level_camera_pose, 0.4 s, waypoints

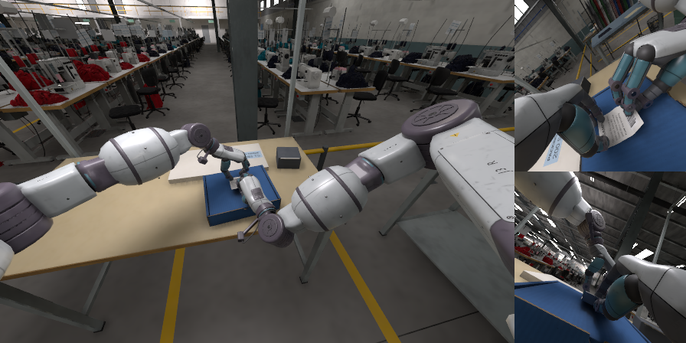R -62 484 491, -35 60 72, -18 -80 58, 0, tips 22 49 152, 29 66 154, 6 65 153. L -92 493 574, 3 100 7, -93 6 -37, 30, tips 21 -33 153, 30 -83 155, 6 -84 154. Base. Camera 580, 0 63 77, 100 0 0
R484621373465560572482420558000t500500500i500500500m500500500 L477623393503600507407506463030t500500500i500500500m500500500 B500500500

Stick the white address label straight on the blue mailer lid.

R484621373465559573482420557000t500507498i500495498m500498500 L477624394503600507407505463030 B501500500
